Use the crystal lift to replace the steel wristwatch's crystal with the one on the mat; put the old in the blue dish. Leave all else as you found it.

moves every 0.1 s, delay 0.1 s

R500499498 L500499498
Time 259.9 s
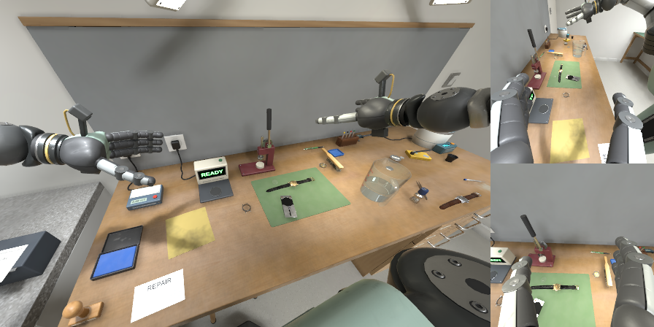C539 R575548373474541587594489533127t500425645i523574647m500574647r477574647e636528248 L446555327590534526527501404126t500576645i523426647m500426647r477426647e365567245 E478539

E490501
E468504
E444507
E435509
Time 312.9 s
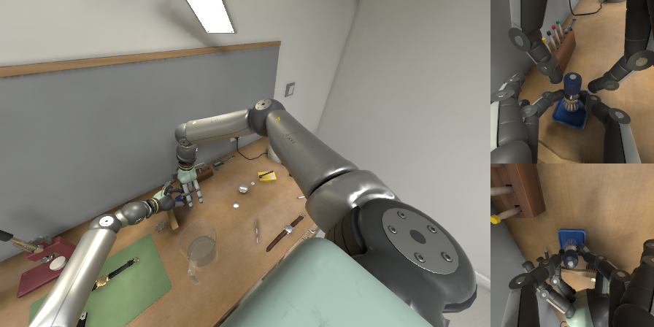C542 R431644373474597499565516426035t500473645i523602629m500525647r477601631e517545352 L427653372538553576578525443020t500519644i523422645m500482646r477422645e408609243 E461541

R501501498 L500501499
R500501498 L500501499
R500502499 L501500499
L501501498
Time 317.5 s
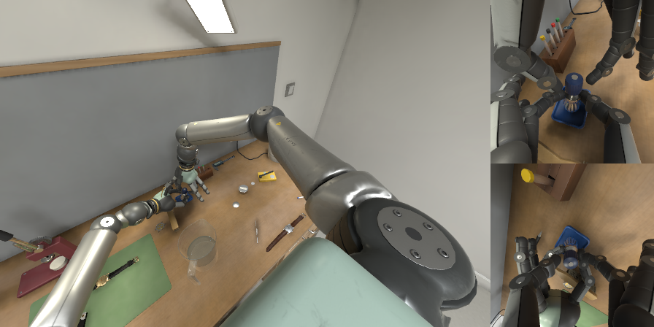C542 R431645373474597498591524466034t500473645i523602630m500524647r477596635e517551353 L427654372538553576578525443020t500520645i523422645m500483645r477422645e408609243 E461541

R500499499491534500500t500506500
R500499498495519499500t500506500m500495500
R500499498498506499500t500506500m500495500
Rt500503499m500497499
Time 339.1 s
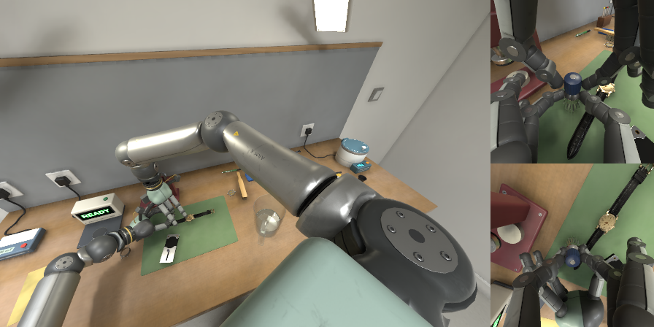C542 R419645349500600500584500445026t500478645i523589640m500521647r477587641e488546337 L418655347550541576582506443020t500519645i523422645m500482646r477422645e404618221 E461541

R502499499501460500500t500502500i500511491m500498500r500512490
R501499499500463500500t500504500m500495500
R501499499500469500500
R501499499500483500500t500504500m500495500
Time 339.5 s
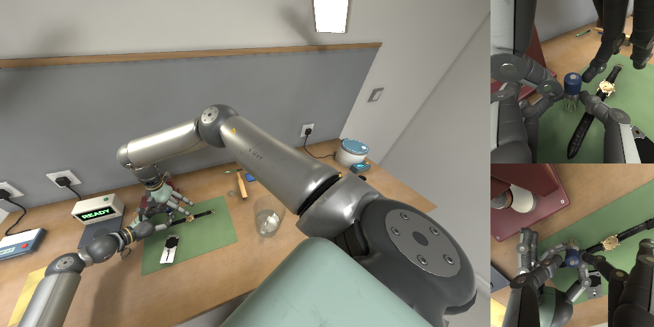C542 R419645349500600500600500500029t500476645i523600631m500522647r477599632e487542335 L418656347550541576582506443020t500519645i523422645m500482646r477422645e404618221 E461541

R502499499500495500500t500504500m500495500
Rt500504500m500499500
Rt500501500m500497499r500502498
Rt500507497i500497502m500486494r500500499
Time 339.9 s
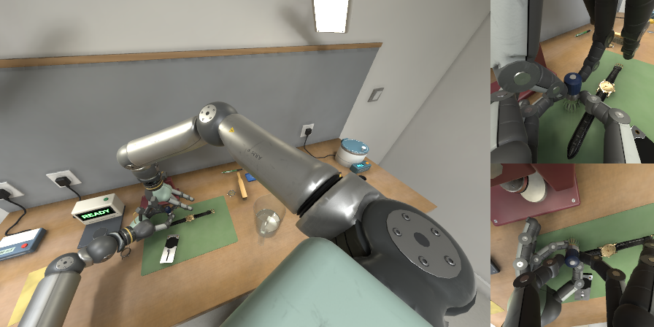C542 R419645349500600500599500515022t500480645i523602630m500519647r477600631e487540335 L418655347550541576582506443020t500519645i523422645m500482646r477422645e404618221 E461541

Rt500514494i500494505m500475489r500497502
Rt500518492i500494505m500471486r500495504
R501499499i500494505r500495504
Rt500518493i500494505r500496503
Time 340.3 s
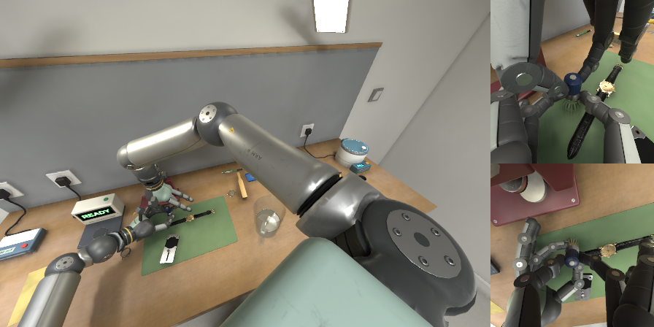C542 R419645349500600500599500515018t500481644i523598633m500516646r477596635e487541335 L418655347550540576582506443020t500519645i523422645m500482646r477422645e404618221 E461541

Ri500493505
R501499499500502500500i500493504r500498501
R501499499500513500500
R501499499500525501500i500495503r500499501
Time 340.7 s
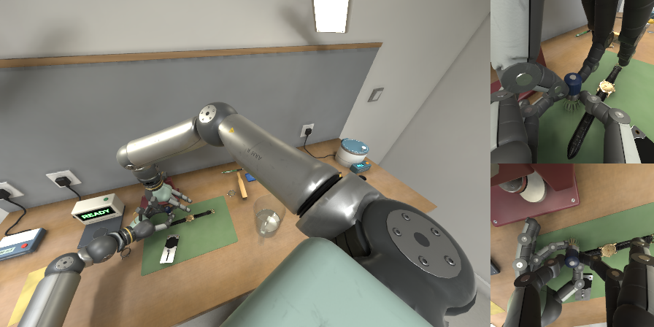C542 R419645349500600500599500514017t500482644i523589640m500516646r477590639e487541335 L418655347550541576582506443020t500519645i523422645m500482646r477422645e404618221 E461541

R502499500500528501500i500493504r500496502
R502499500500526500500
R501499500500525500500
R501499499500525500500i500497501r500496502
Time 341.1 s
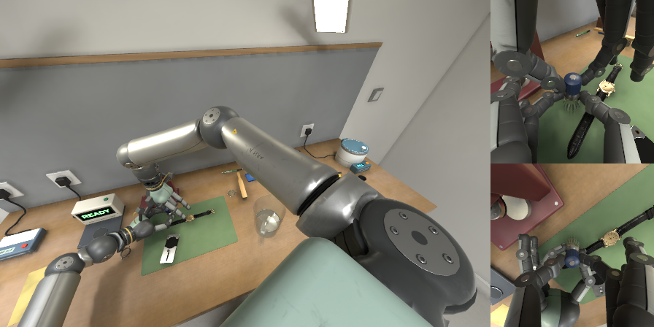C542 R419645349500600500597500476017t500482644i523582643m500516646r477586642e488544336 L418655347550541576582506443020t500519645i523422645m500482646r477422645e404618221 E461541

R501499499500524500500r500495502
R501499499500496500500t500518492i500498501
Ri500498501r500496502
hold
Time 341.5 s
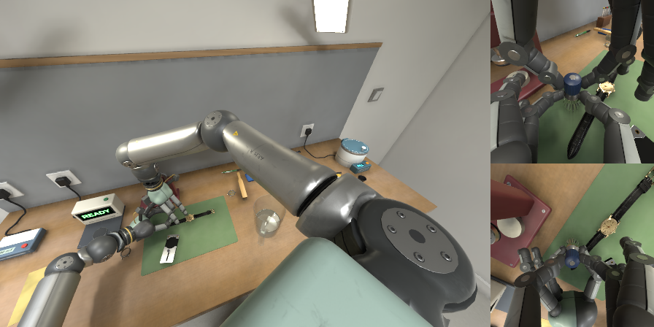C542 R419645349500600500590500457017t500482644i523579645m500516646r477581644e488545336 L418655347550541576582506443020t500519645i523422645m500482646r477422645e404618221 E461541

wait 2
Rt500513495m500478491r500499500
Rt500505499m500492498r500500499
Rt500499500m500500501r500501500
Rm500500499
Rm500500499
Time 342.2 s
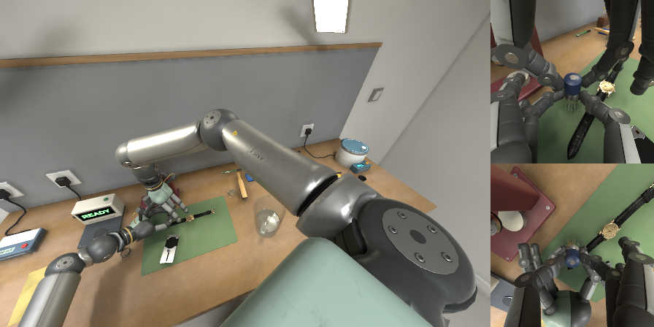C542 R419645349500600500592500461020t500480644i523578645m500518647r477579644e488545336 L418655347550541576582506443020t500519645i523422645m500482646r477422645e404618221 E461541

R502500499500502500500t500502500i500525484m500494499r500523485
R502499499500513500500t500510497i500521487m500483494r500519488
R502499500500522500500t500517493i500509494m500473488r500508495
R501500500500517501500t500519492i500496503m500471486r500497502
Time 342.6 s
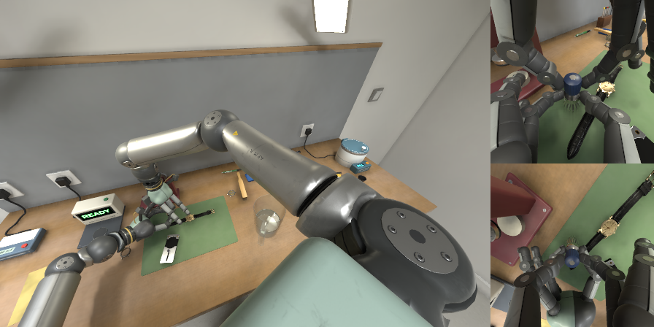C542 R419645349500600500586500449019t500481644i523596634m500517646r477597634e488546336 L418655347550540576582506443020t500519645i523422645m500482646r477422645e404618221 E461541

Ri500493505r500494504
R502499499i500493504m500471486r500494504
Ri500493504r500493504
R501499500500500500500i500493504r500493504
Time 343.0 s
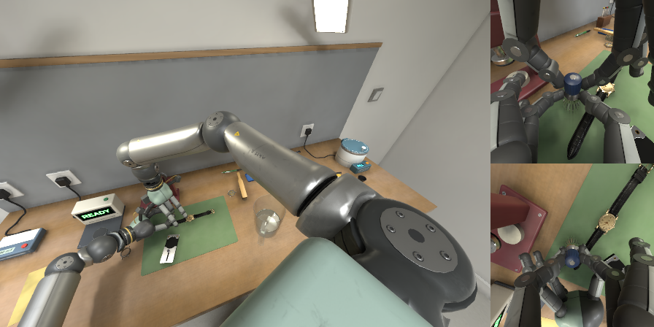C542 R419645349500600500581500441018t500482644i523588640m500517646r477590639e488547337 L418655347550540576582506443020t500519645i523422645m500482646r477422645e404618222 E461541

R501499500500498500500i500493504r500493504
R501499499500486500500i500494503r500494503
R501499499500473500500
R501499499501465500500i500497501r500496502
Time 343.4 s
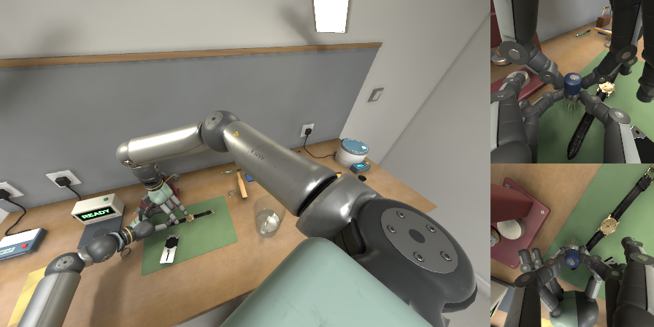C542 R419645349500600500589500454018t500482644i523581644m500517646r477582643e488546337 L418655347550541576582506443020t500519645i523422645m500482646r477422645e404618222 E461541

R501499499501462500500
R501499499500464500500
R501499499500471500500
R501499499500484501500
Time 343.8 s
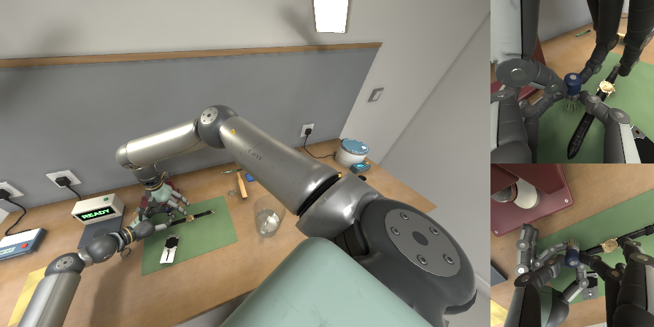C542 R419645349500600500600500506018t500482644i523578645m500517646r477579645e487542335 L418655347550541576582506443020t500519645i523422645m500482646r477422645e404618221 E461541

R501499499500495501500
hold
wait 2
R501498499 L501498499
hold
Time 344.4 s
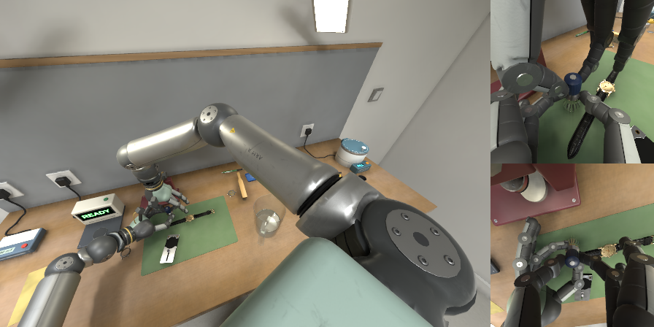C542 R419645349500600500599500516018t500482644i523578645m500517646r477579645e487541335 L418655347550541576582506443020t500519645i523422645m500482646r477422645e404618221 E461541

hold
L502499500
hold
R502499500500502500500
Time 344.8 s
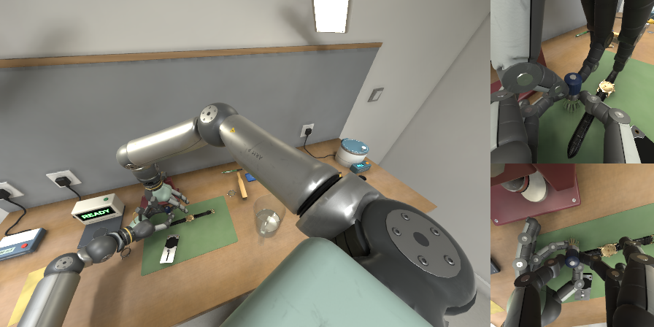C542 R419645349500600500599500515018t500482644i523578645m500517646r477579645e487541335 L418655347550541576582506443020t500519645i523422645m500482646r477422645e404618221 E461541

R502499499500513500500
R501499499500525500500
R501499499500528500500
R502499500500526501500
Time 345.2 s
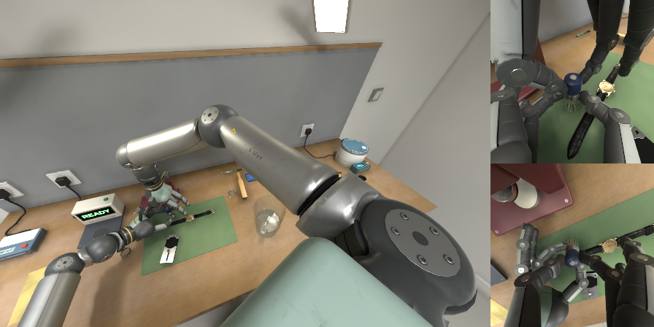C542 R419645349500600500600500496018t500482644i523578645m500517646r477579645e487543336 L418655347550541576582506443020t500519645i523422645m500482646r477422645e404618221 E461541

R502499500500525501500
R501499499500525500500
R501499499500524500500
R501499499500524500500
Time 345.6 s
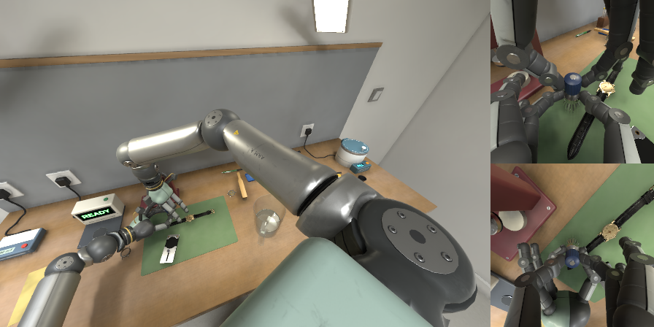C542 R419645349500600500591500458018t500482644i523578645m500517646r477579645e488546336 L418655347550541576582506443020t500519645i523422645m500482646r477422645e404618221 E461541

R501499499500525500500
R501499499500523500500
R502499499500513500500
hold
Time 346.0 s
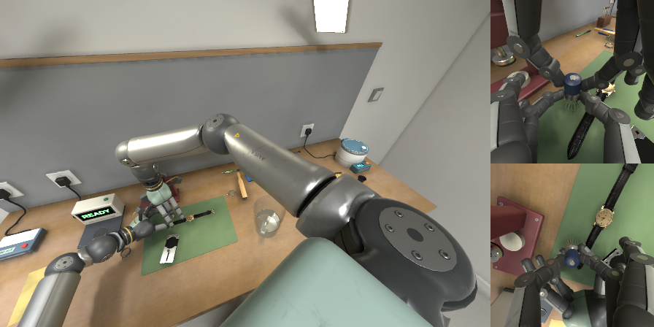C542 R419645349500600500572500431018t500482644i523578645m500517646r477579645e488548337 L418655347550540576582506443020t500519645i523422645m500482646r477422645e404618221 E461541

L501499499
R501499500500500501500
hold
hold
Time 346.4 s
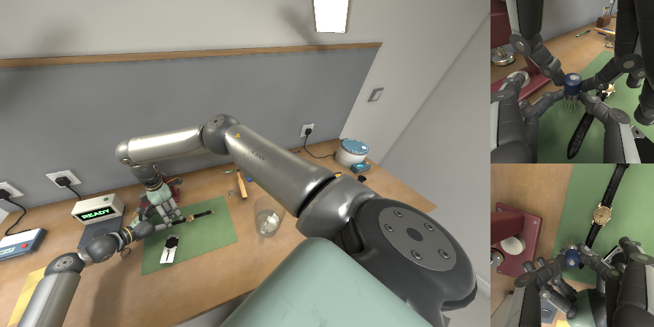C542 R419645349500600500567500426018t500482644i523578645m500517646r477579645e488549337 L418655347550540576582506443020t500519645i523422645m500482646r477422645e404618221 E461541

Rt500514494m500478491r500499500
Rt500505499m500492498
R502499499t500499500m500500501r500501500
Rm500500499r500501500
Rm500500499
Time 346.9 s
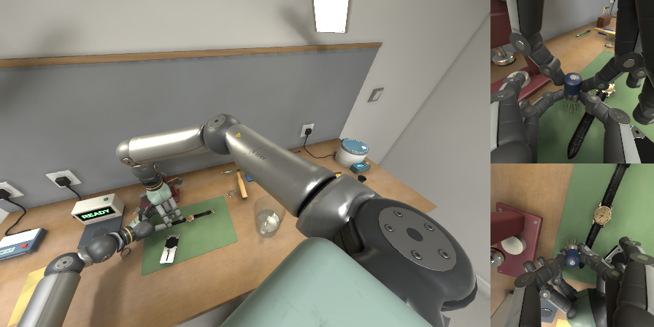C542 R419645349500600500567500426020t500481645i523578645m500518647r477578645e489549337 L418655347550541576582506443020t500519645i523422645m500482646r477422645e404618221 E461541

R501500499500497500500t500499499m500500499
R501500499500483500500t500497500m500502500
R501499499500466500500t500493500i500508496m500506500r500508496
R502498499501455500500i500516491m500507500r500514492e495487494
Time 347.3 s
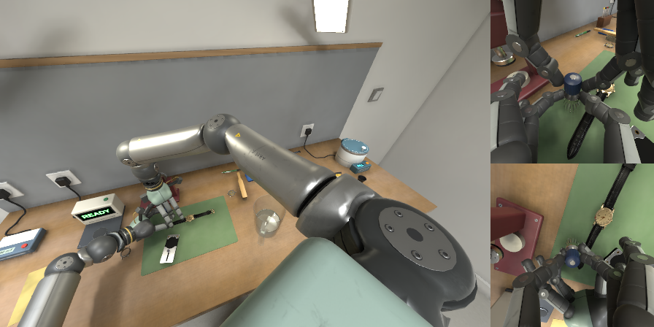C542 R419645349500600500575500434023t500479644i523578645m500520646r477579645e489548337 L418655347550541576582506443020t500519645i523422645m500482646r477422645e404618221 E461541

R502499499501451500500t500501501i500523485m500498500r500522485
R501499499500455500500
R501499499500463500500
R502499499500479500500t500505500m500495500
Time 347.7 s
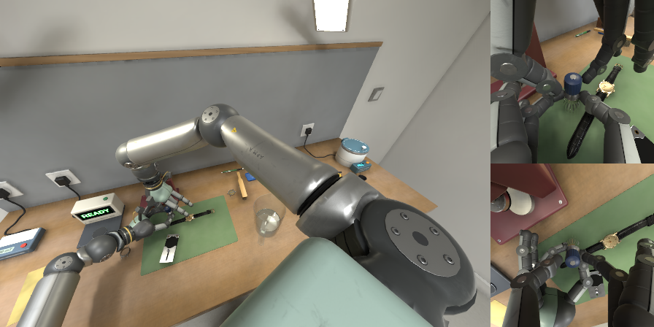C542 R419644349500600500600500497028t500476645i523600632m500521646r477599632e487541336 L418654347550541576582506443020t500519645i523422645m500482646r477422645e404618221 E461541

R502499499t500505500m500495500
Rt500505498i500499500m500493498
R501499499500500500500t500511496i500497503m500483493r500497502
Rt500518492i500494505m500473486r500494505
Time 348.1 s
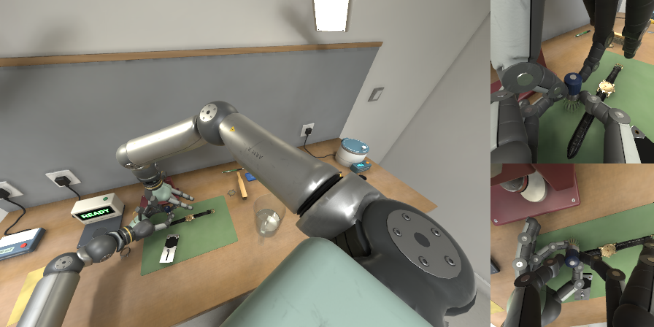C542 R419644349500600500599500515021t500480645i523602630m500518647r477602629e487540335 L418655347550541576582506443020t500519645i523422645m500482646r477422645e404618221 E461541

Rt500519492i500494505m500472486r500494505
Rt500519492i500492506m500472486r500494505
Ri500494504r500494505
Rr500493505
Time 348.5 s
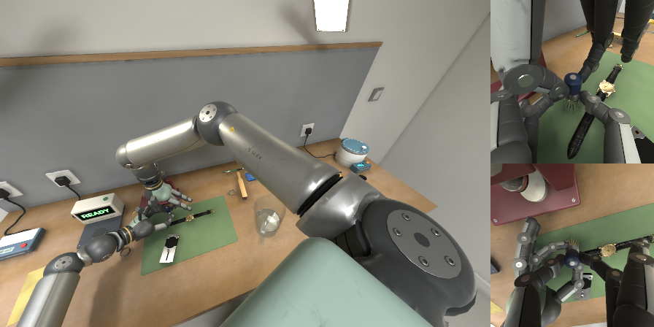C542 R419645349500600500599500515018t500482644i523592638m500517646r477596635e487540335 L418654347550540576582506443020t500519645i523422645m500482646r477422645e404618221 E461541

hold
R501499500500502501500
R501499500500513501500i500503498r500496502
R502498499500525500500
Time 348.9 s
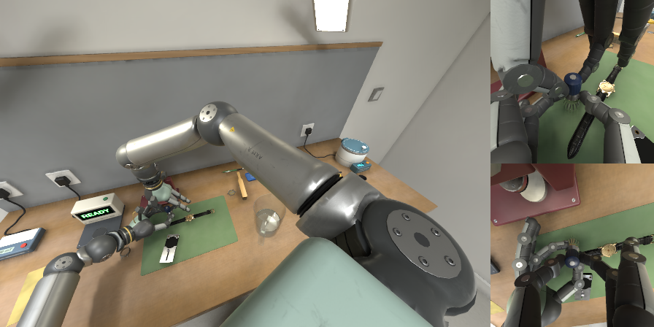C542 R419645349500600500599500514018t500482644i523585642m500517646r477589640e487540335 L418654347550540576582506443020t500519645i523422645m500482646r477422645e404618221 E461541

R502498500500525500500r500496502
R501499500500520500500r500495503
R501499500500511500500
hold
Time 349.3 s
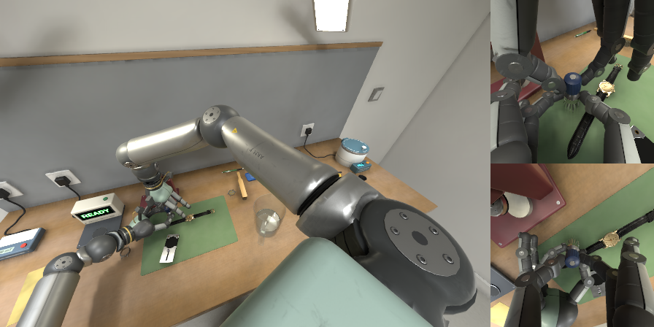C542 R419645349500600500598500481017t500482644i523585643m500517646r477584642e488543336 L418654347550541576582506443020t500519645i523422645m500482646r477422645e404618221 E461541

R501499499500499500500
hold
hold
hold
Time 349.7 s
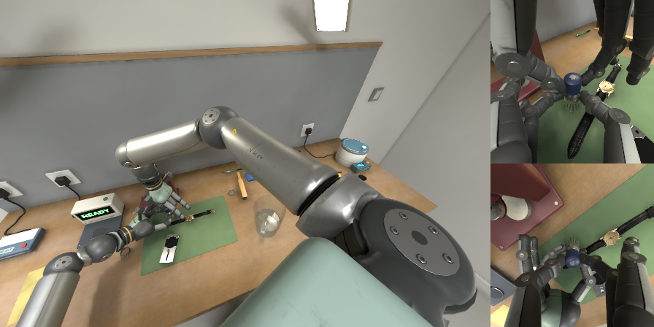C542 R419645349500600500598500479017t500482644i523585643m500517646r477582644e487543336 L418655347550541576582506443020t500519645i523422645m500482646r477422645e404618221 E461541

hold
Rt500511496i500502499m500482493
Rt500502499i500501500m500497499
Rt500499500m500501500
R502499499
Rt500499500i500499500
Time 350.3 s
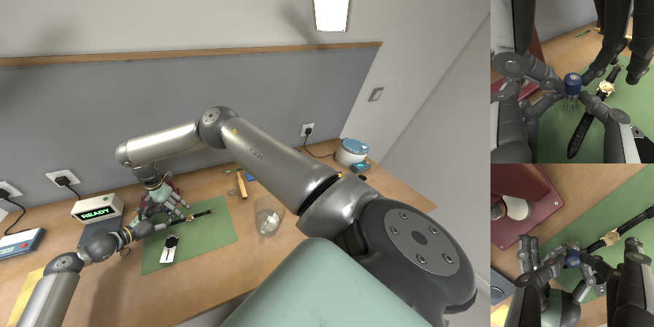C542 R419645349500600500598500479021t500481644i523585642m500519646r477581644e487543336 L418655347550541576582506443020t500519645i523422645m500482646r477422645e404618221 E461541

R502499499500502500500t500499500i500498501m500500499
R502499500500513500500t500495500i500502499m500503500r500503499
R501499500500525500500t500501499i500518487m500497499r500521485
R501499499500529500500t500510497i500513490m500484495r500516489
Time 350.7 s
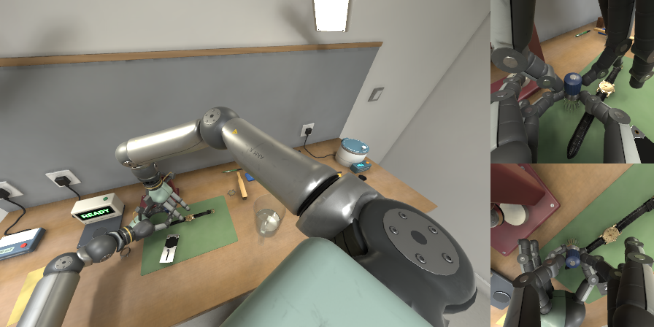C542 R419644349500600500594500466025t500478644i523587642m500521646r477585643e488544336 L418655347550541576582506443020t500519645i523422645m500482646r477422645e404618221 E461541

R502500499500527500500t500518493i500506495m500474489r500508494
R502500499500517501500t500519493i500496503m500473488r500499501
R501499499500506501500i500493505r500496503
R501499499t500517493r500496503
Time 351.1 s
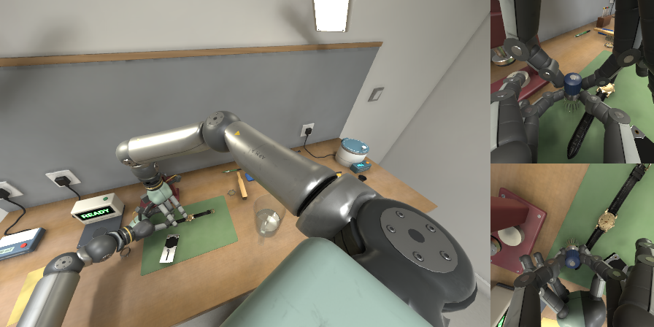C542 R419645349500600500579501438018t500482644i523595636m500517645r477594636e489547337 L418655347550541576582506443020t500519645i523422645m500482646r477422645e404618221 E461541

Ri500493504m500473487r500496503
Ri500493504r500497502
Ri500493504
Ri500493504r500499501
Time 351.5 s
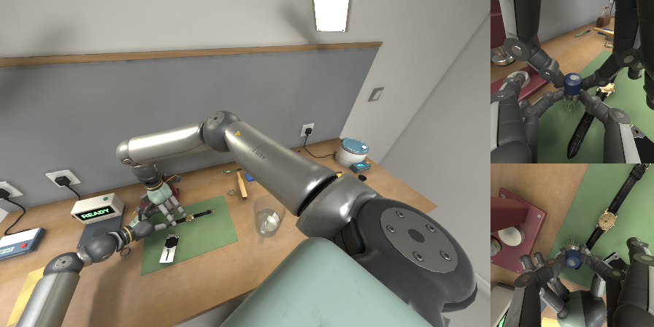C542 R419645349499600500579501438018t500482644i523586641m500517645r477590640e489547337 L418655347550541576582506443020t500519645i523422645m500482646r477422645e404618221 E461541

Ri500494503r500498501
hold
Ri500497501r500499500
R501499499500498500500
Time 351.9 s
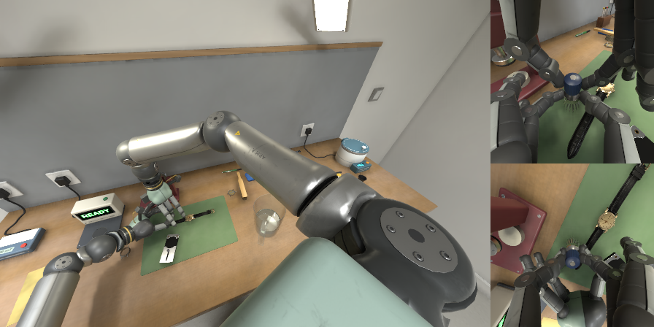C542 R419645349499600500579501438018t500482644i523579644m500517645r477584643e489547337 L418654347550541576582506443020t500519645i523422645m500482646r477422645e404618221 E461541

R501499499500486500500
R501499500500472500500
R502499499501463500500 L501499499
R502499499501460500500
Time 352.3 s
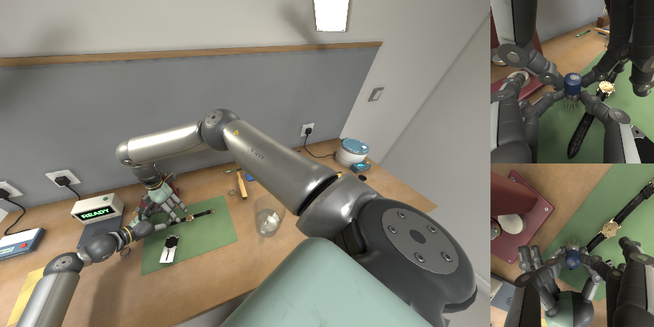C542 R419645349500600500593500463018t500482644i523578645m500517645r477583644e488545337 L418654347550541576582506443020t500519645i523422645m500482646r477422645e404618221 E461541

R502499499500462500500
R501499499500470500500
R501500499500483500500
Rt500514495i500499500m500476490 L501500500
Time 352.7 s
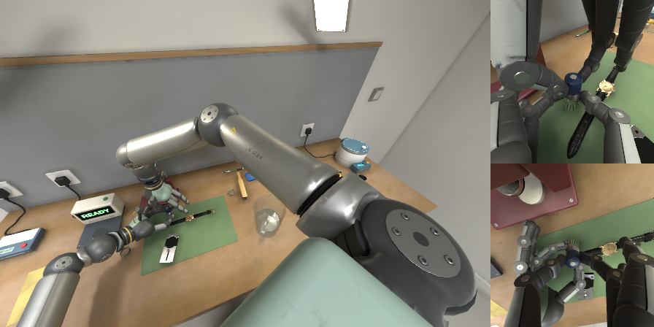C542 R419645349500600500599500513018t500482644i523578645m500517645r477583644e487541336 L418654347550540576582506443020t500520645i523422645m500482646r477422645e404618221 E461541

Rt500508497i500499501m500485494
R502500500500500500500t500506498m500489496
hold
hold
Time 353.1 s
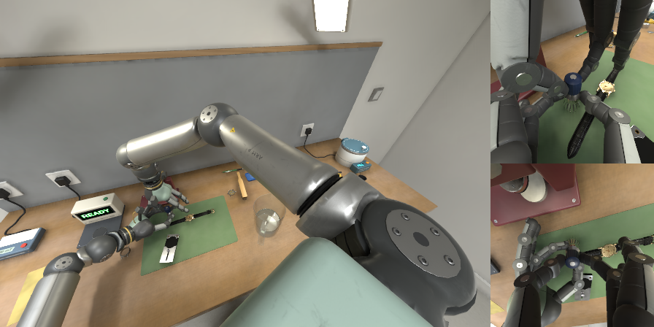C542 R419645349500600500599500515019t500481644i523577646m500517645r477583644e487541335 L418655347550540576582506443020t500520645i523422645m500482646r477422645e404618221 E461541

hold
R502500499500513500500
R502500499500527500500
R501500499500532500500t500508498i500501499m500487496r500506496 Lt500476489
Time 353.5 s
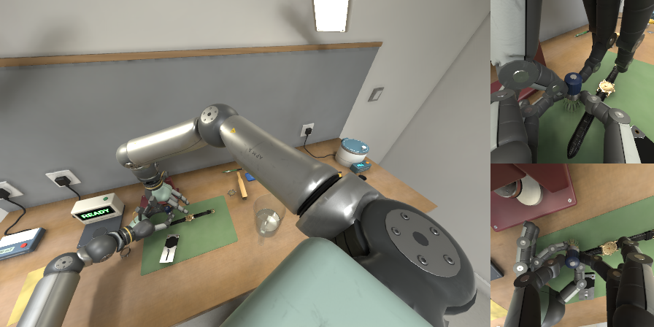C542 R419645349500600500600500502019t500481644i523577646m500518645r477583644e487542336 L418655347550540576582506443020t500520645i523422645m500482646r477422645e404618221 E461541

R501500500500531500500t500510497m500484494
R502500499500531500500t500512496m500481493
R501500499500530501500t500514495m500478491r500505497
R501500499500519501500t500516493m500476489
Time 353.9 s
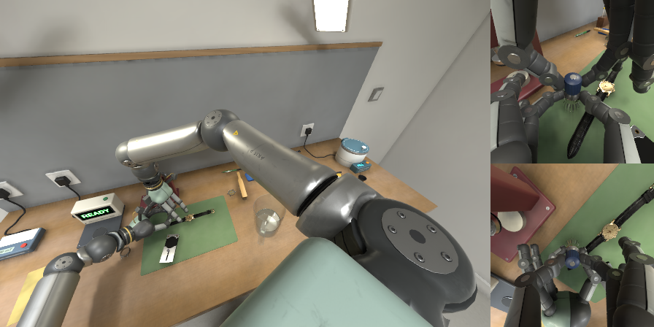C542 R419645349500600500590500456018t500482644i523578645m500517645r477584643e488545337 L418655347550540576582506443020t500519645i523422645m500482646r477422645e404618221 E461541

R501499500500507500500t500517492m500474487
R501499499500499500500
L501499499
Rt500517493m500474488
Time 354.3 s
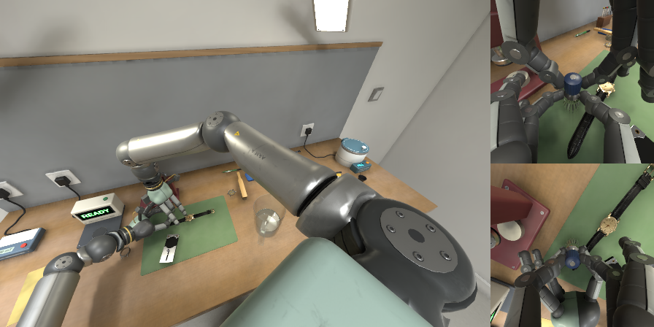C542 R419645349500600500585500447017t500482644i523578645m500517645r477588641e488547337 L418655347550540576582506443020t500519644i523422645m500482646r477422645e404618222 E461541

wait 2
R501498500 L501498500
R501497500t500513495m500480492 L501497500
R502495499t500504499m500493498 L501495499
R502493499t500499500m500499500 L501493499
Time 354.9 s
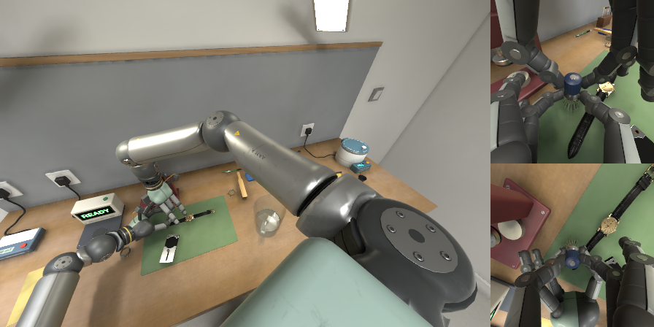C542 R419644349500600500585500448017t500482644i523578645m500517645r477588640e488546337 L418654347550541576582506443020t500519644i523422645m500482646r477422645e404618221 E461541

R502492499m500501500 L501492499
R501491499t500500499 L501490499
R501484499500501500500t500500499m500501499 L501483499
R502476499500502500500t500497500m500502500 L501476499
